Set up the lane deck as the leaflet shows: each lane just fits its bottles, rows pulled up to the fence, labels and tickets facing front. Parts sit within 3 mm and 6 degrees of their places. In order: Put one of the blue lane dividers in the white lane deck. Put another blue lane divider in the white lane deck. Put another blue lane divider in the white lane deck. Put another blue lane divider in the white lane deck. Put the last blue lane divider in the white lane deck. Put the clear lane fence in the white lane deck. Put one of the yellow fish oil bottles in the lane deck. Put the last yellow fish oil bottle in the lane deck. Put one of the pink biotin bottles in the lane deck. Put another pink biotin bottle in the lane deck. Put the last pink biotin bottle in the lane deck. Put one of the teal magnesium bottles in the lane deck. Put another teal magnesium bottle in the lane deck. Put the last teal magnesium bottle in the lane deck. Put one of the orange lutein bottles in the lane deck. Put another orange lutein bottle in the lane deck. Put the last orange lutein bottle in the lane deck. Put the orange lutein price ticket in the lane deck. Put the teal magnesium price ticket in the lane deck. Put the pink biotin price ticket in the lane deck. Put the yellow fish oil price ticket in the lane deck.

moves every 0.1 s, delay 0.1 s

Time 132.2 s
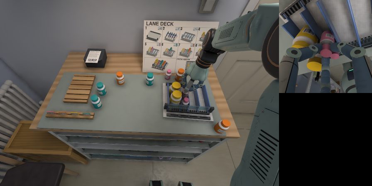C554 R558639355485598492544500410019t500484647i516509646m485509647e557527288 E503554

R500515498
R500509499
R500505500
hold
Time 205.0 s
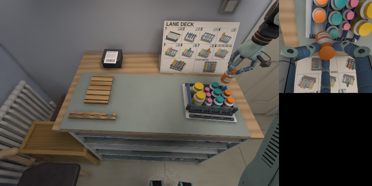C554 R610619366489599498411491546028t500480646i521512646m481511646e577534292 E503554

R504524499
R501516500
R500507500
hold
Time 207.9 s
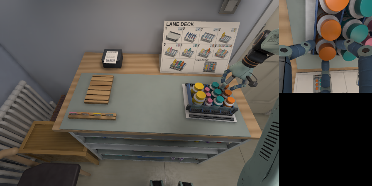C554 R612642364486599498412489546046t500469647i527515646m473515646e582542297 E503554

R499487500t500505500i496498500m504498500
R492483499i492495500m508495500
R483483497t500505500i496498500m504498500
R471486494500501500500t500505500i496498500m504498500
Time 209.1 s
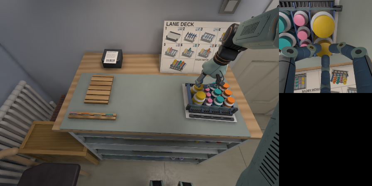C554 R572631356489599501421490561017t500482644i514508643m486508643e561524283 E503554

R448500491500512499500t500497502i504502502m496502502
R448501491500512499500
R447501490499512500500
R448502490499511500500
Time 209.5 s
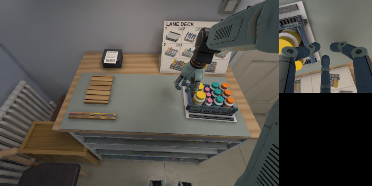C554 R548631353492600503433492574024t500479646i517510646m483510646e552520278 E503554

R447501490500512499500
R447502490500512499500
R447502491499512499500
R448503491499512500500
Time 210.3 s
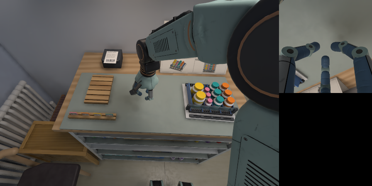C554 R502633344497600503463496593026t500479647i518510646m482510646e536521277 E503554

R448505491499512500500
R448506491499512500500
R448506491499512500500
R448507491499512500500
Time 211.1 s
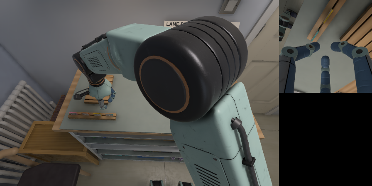C554 R456639336500600501496499600026t500479647i518510646m482510646e511533283 E503554

R454513491500505500500
R462515493
R472515495500501501500
R483513497
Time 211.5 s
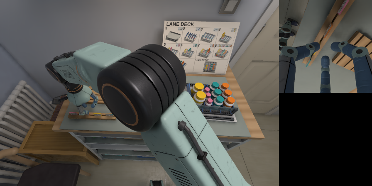C554 R437645332501600500504500600026t500479647i518510646m482510646e498544284 E503554

R492510499
R497506500
hold
hold
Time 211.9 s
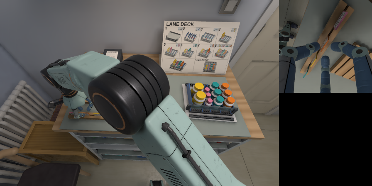C554 R432649332501600500505500600026t500479647i518510646m482510646e495548284 E503554

hold
R500507500
R500514501500499500500
R500516501
R500514500
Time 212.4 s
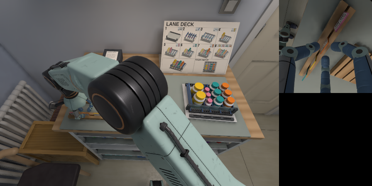C554 R431652332500600500504500600026t500479647i518510646m482510646e494550285 E503554

R500508500
hold
hold
Rt500505500i497498501m504498501
hold
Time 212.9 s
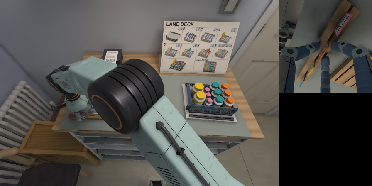C554 R431656332500600500504500600026t500479647i518510646m482510646e493552286 E503554

Rt500505500i496498500m504498500
Rt500505500i495497500m505497500
Rt500505500i495497500m505497500
Rt500505500i495497500m505497500
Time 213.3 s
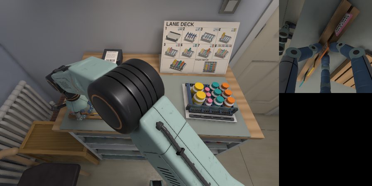C554 R431656332500600500504500600016t500485647i514508647m486508647e493552286 E503554

Rt500505500i495497500m506497500
Rt500505500i494497500m506497500
Rt500500499i494497499m501499499
Rt500503498i497498498m503498498
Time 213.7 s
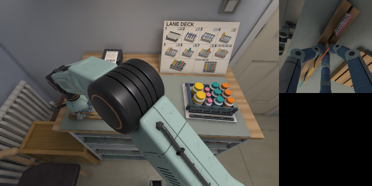C554 R431656332500600500504500600005t500489648i509506648m492505648e493551286 E503554

Rt500507496i494495495m507495495
Rt500511495i490493493m512492493
Rt500513494i486491491m515491491
hold
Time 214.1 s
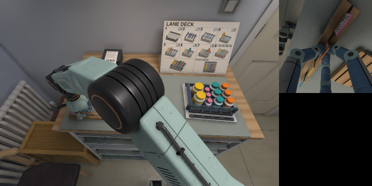C554 R431656332500600500504500600002t500490647i507505646m494505646e493552286 E503554

Rm513492492
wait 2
R500494500
R500486500
R502477500
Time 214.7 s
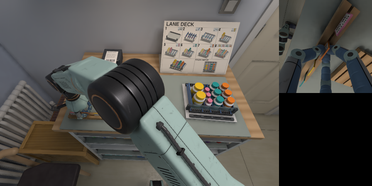C554 R432655332500600500504500600000t500490647i506505646m494505646e493551286 E503554

R506472500
R518476499
R530483499
R541488499
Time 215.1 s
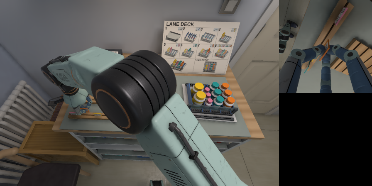C554 R435645332500600500504500600000t500491647i506505646m494505646e498544283 E503554

R549490499499501499500
R553491498
R552493498
R553495498499500498500
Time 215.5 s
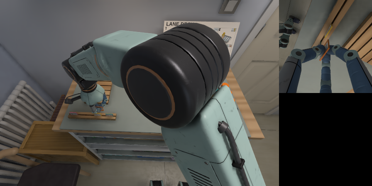C554 R455640331500600500504500600000t500491647i506505646m494505646e511532281 E503554

R554496499i488491492m512491492
R553497499499501498500
R553497498
R553497498499501498500
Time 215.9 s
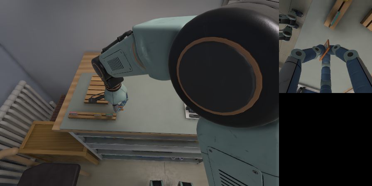C554 R478638330502600499505501600000t500491647i506505646m494505646e524524277 E503554

R552498499
R553499499
R552499499500501498500
R552499499
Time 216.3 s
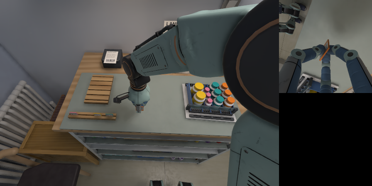C554 R502637329503600498506501600000t500491647i506504646m494505646e535519273 E503554

R552500499499500498500
R552501498499501498500
R552501499499501498500
R553501499
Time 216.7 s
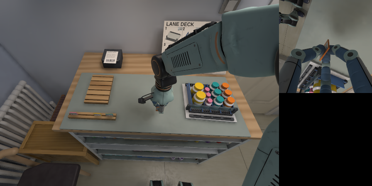C554 R525637329504600498507502600000t500491647i506504646m494505646e543515269 E503554

R553502499500500497500
R553503499500501497500
R553503499499501498500
R553503500
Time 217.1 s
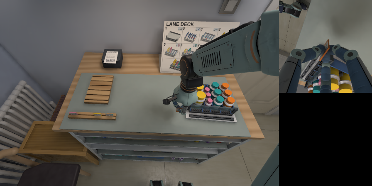C554 R548638328506600497508502600000t500491647i506504646m494505646e550514267 E503554

R554503500499500498500
R553504499m512490492
R553506499500501497500
R553507500t501513493
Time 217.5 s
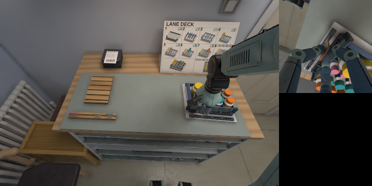C554 R571639327507600496509504600000t500490647i506504646m494504646e556515269 E503554

R553507500
R551509500
R548511500499500499500
R541513500
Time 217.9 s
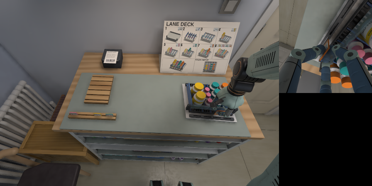C554 R594643326508600496510503599000t500490647i506504646m494504647e563518273 E503554

R530513500
R517512500
R507510501
R502506501
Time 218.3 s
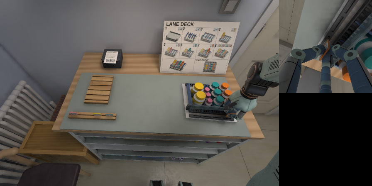C554 R607648326509599495510504599000t500490647i506504646m494504647e570522278 E503554

R500502500500500499500
R500501500
hold
hold
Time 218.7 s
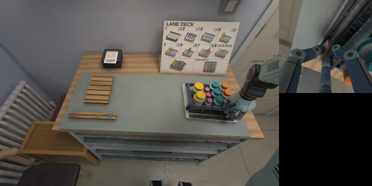C554 R608650326510599495510504599000t500490647i506504646m494504647e571523279 E503554

hold
R499500499502502497500
R497501499503503494500
R497502499
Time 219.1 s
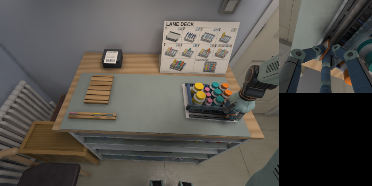C554 R608650326513599496512502599000t500490647i506504646m494504647e570522278 E503554

R499503500
R501503501
R500504500
R498503500500500502500
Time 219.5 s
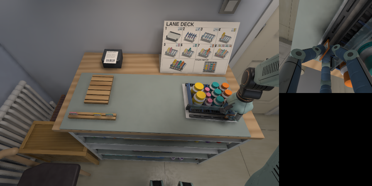C554 R607651326515599497512501599000t500490647i506504646m494504647e569522278 E503554

R498503500501500504500
R501504500501500509500
R504505500501500512500
R503503500501500508500
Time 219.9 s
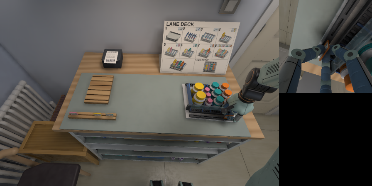C554 R607653326506600498512501599000t500490647i506504646m494504647e572523279 E503554

R501501500
Rt501513493i489491493m511490492
Rt501513493
Rt501512494i491493494m509492493
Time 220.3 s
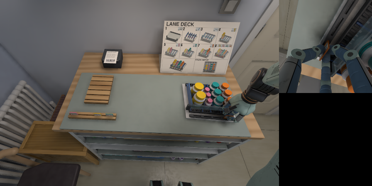C554 R608653326501600499512501599000t500490647i506504646m494504647e574524280 E503554

R500501500t501509495i494495496m506493495
R500503500t501506497i496496497m504495497
Rt500502499i499499499m502498499
Rt500499500i501500500m499500500
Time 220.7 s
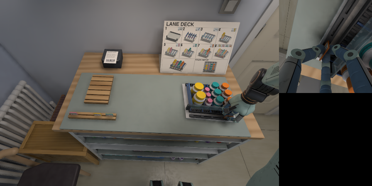C554 R608654326501600499512501599001t500490647i507505647m494505647e574525280 E503554

Rt500497500i502501500m497501500
Rt500496500i504502500m496502500
Rt500492499i507504500m491505500
Rt500494499m492504500
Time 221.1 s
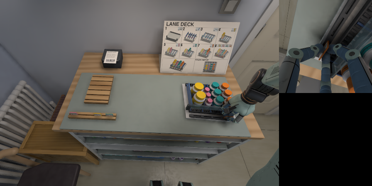C554 R608654326501600499512501599008t500486647i509506647m491506647e574525280 E503554

Rt500498500m495502500
Ri502501500
Rt500501500i501500500
hold
hold
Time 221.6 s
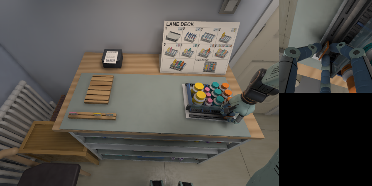C554 R608654326501600499512501599019t500482647i515509647m485509647e574525280 E503554

R500493500
R498485500t500496500i504502500m496502500
R491481499
R481482500
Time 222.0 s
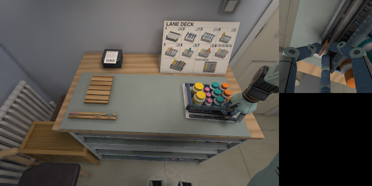C554 R607650326501600499512501599022t500481646i516510647m484510647e573523278 E503554

R467486501
R455490501
R449493501
R446495501500499501500
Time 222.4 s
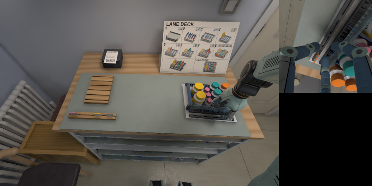C554 R591644326502600499512501599027t500479646i519511647m481511647e565518273 E503554

R445497501
R445498501500499501500
R444498502
R445499502500499501500
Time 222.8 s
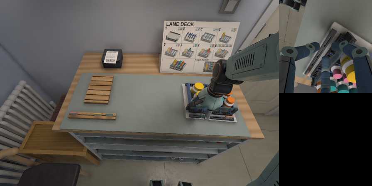C554 R567643327502600499511501599027t500479646i519511647m481511647e557516270 E503554

R445499501
R444500501500499501500
R445500502500498501500
R444500502
